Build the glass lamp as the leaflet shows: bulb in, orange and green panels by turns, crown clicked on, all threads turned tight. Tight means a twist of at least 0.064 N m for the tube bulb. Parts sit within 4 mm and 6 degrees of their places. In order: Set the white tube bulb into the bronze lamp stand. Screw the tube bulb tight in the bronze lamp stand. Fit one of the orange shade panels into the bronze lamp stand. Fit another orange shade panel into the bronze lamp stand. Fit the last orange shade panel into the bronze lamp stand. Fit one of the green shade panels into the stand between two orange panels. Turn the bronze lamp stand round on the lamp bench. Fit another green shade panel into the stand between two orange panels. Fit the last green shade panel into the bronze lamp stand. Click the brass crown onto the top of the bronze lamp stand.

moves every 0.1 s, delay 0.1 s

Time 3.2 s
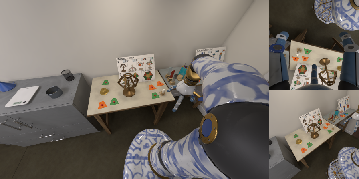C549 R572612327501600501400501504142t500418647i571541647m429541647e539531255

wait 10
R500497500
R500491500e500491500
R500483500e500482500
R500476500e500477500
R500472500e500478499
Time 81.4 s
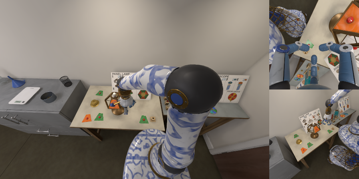C549 R491644331500600500504500600030t500477633i520511633m480511633e530534279

B500543500
B500546500
B500548500
B500550501
B500551501
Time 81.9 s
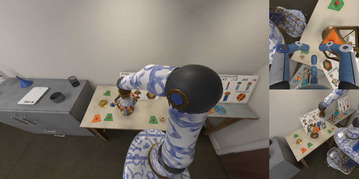C549 R491644331500600500504500600030t500477633i520511633m480511633e530534279

B500553500
B500554500
B500555501
B500554501
B500555500
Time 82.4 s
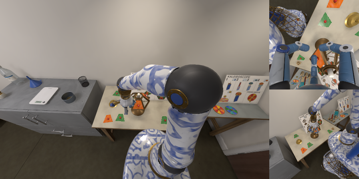C549 R491644331500600500504500600030t500477633i520511633m480511633e530534279

B500554500
B500553500
B500552501
B500551501
B500548500
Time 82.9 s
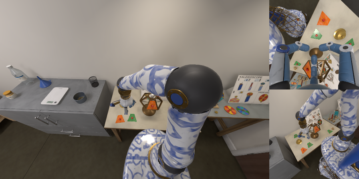C549 R491644331500600500504500600030t500477633i520511633m480511633e530534279

B500547500
B500544500
B500541501
B500539501
B500536500
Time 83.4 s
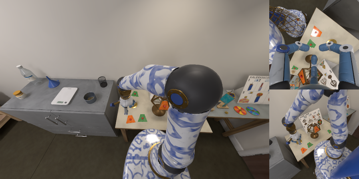C549 R491644331500600500504500600030t500477633i520511633m480511633e531534279

B500533500
B500528500
B500524500
B500521500
B500517500
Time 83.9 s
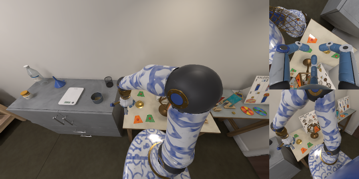C549 R491644331500600500504500600030t500477633i520511633m480511633e531534279

B500512500
B500508500
hold
hold
hold
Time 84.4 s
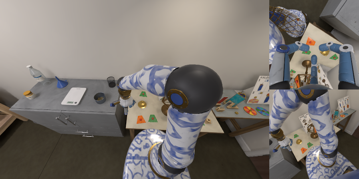C549 R492644331500600500504500600030t500477633i520511633m480511633e533534279

hold
hold
R502497500500504500500
R505497501500509500500
R509509501500516500500
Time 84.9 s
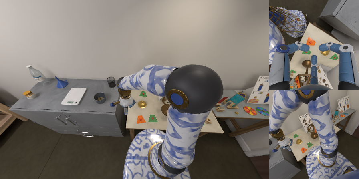C549 R492643331500600500508500600030t500477633i520511633m480511633e533534278

R512524502500523500500
R515535503500530500500
R517538503500533500500
R518537502501535499500
R518535502501536499500
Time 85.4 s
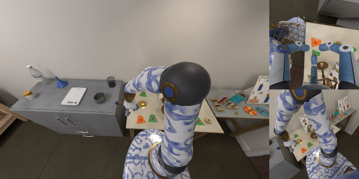C549 R499658332500600499554501584030t500477633i520511633m480511633e530537287

R518534503501536500500
R519535503501535500500
R519537503501535500500
R518538503501535499500
R518537503501536499500
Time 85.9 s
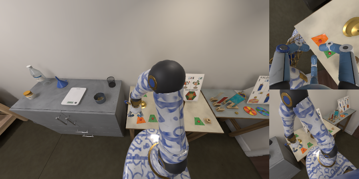C549 R509678334500600500594500534030t500477633i520511633m480511633e524544300

R518534502501535500500
R517529502501532500500
R515526502500528500500
R512525502500523500500
R509524501501518499500
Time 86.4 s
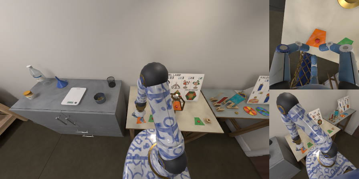C549 R517694335500600499597500477030t500477633i520511633m480511633e522555313

R505519501501511499500
R502514500
R501508500500501501500
hold
hold
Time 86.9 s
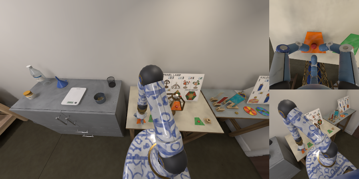C549 R519702335500600500593500463030t500477633i520511633m480511633e522560319

hold
hold
R500502500
R500504501
R500506501
R500507500
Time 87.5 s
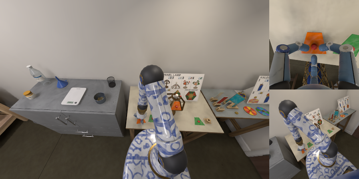C549 R519703336500600500593500464030t500477633i520511633m480511633e522561320

R500507500500500499500
R500507500
R500506500
R500504500t500502500i497499500m503499500
R500502501t500504500i495498500m505497500
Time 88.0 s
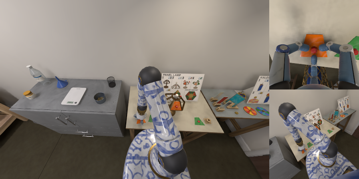C549 R519707336501600500593499464030t500477633i520511633m480511633e521564322

R500502500t500504500i495498500
Rt500504500i495497500m505497500
Rt500503500i496497500m504497500
R500501500t500503500i496497500m504498500
Rt500503500i500500501m500501500
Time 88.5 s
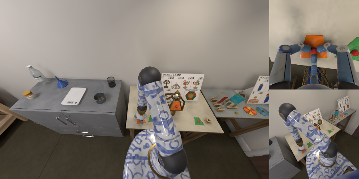C549 R519707336500600500593500464016t500483632i513507633m487507633e521564322

Rt500500499i497499498m503499498
R500501500t500503497i493496495m508496495
R500498500t500506495i489493491m512493491
R500494500t500508495i488493491m512493491
R500490500t500507496i489494492m511494492
R500488500
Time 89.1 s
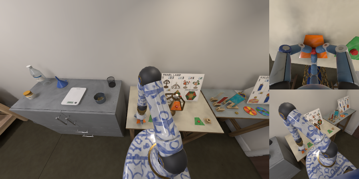C549 R519705336500600500593500464013t500484631i512507631m488507631e521562321

R500492499
hold
R500499500
hold
R500498500500499500500
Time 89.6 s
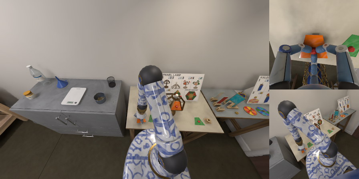C549 R519703336501600500593499464013t500484631i512506631m488507631e521561319

R501492501500496500500
R503485504499491499500
R506482507497484497500
R508483509496477495500
R509484512494471494500
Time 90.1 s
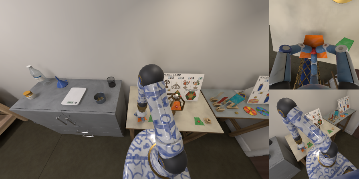C549 R521696338505600497599495485013t500484631i512506631m488507631e520556314

R510485514493467494500e501497497
R511486515492465495500e505499501
R512487514490465495500e506500503
R511486514489465496500e506501504
R510486514489465496500e507502504
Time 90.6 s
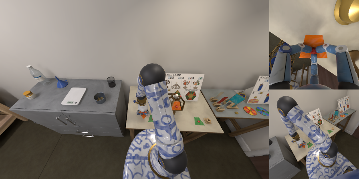C549 R528689345518598489587489547013t500484631i512506631m488507631e522555314

R510485514488466497500e508502504
R510484514487466497500
R510483514486467498500
R510483514485467499500
R511483515483467499500
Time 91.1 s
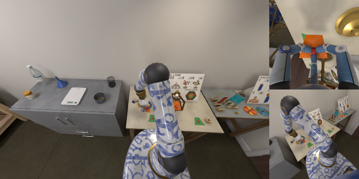C549 R533680352531593481543504590013t500484631i512506631m488507631e527556317

R512483515483468500500
R512483514482469500500
R512484513481469501500m510493493
R513485514480469501500
R514485514480470502500
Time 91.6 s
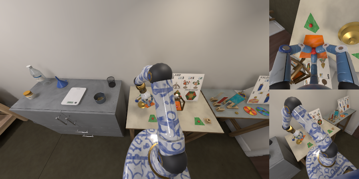C549 R541671359544586473488535593013t500484631i512506631m488506632e531560321

R514485513479470503500
R515486512477471503500
R516487513477472504500
R517488513477472505500
R518488512476473505500
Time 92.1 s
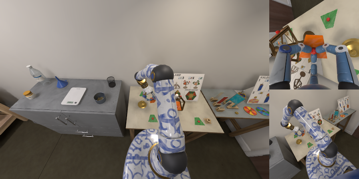C549 R549663366554577466444563554013t500484631i512507631m488506632e536565326

R517489512475473505500
R518489512475474506500
R519490512475475507500
R520490512474476508500
R520491511474476508500
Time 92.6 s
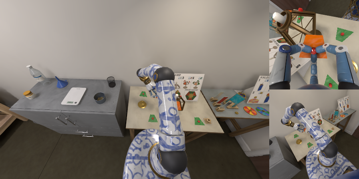C549 R559657372562568460424564492013t500484631i512507631m488506632e540572331

R520493509476478508500
R520495507478480508500
R519499505481484506500
R517501503485488505500
R515503499490492503500
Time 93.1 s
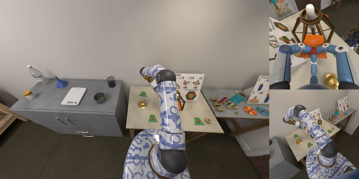C549 R570655375567561457427542446013t500484631i512507631m488506632e545577334

R513504497495495502500
R507503497
hold
R500500500
R500500500
hold
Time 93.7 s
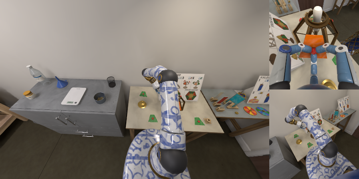C549 R573657374568560457429539442013t500484631i512507631m488506632e546577334

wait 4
R500500499
R501501497
R502502496499499501500i490494493m511494492
R503502495
R503502496
R503501496
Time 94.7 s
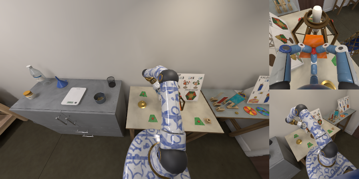C549 R574658372567560457429537440013t500484631i512507631m488506632e547576333

R503501496500500501500
R503501496
R502501496500499501500
R502502496
R503502496
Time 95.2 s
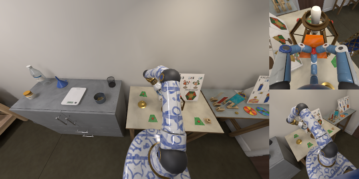C549 R575658370567561458429537440013t500484631i512506631m488506632e548574332

R504502496
R503502497
R502502498
R502502499
R502501499
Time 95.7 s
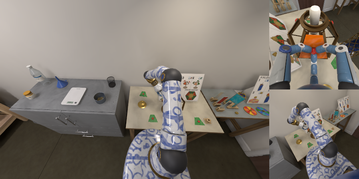C549 R576660369567561458429537440013t500484631i512506631m488506632e549574332

R502501499
R501501499
R501502499
R501501499
R502501499
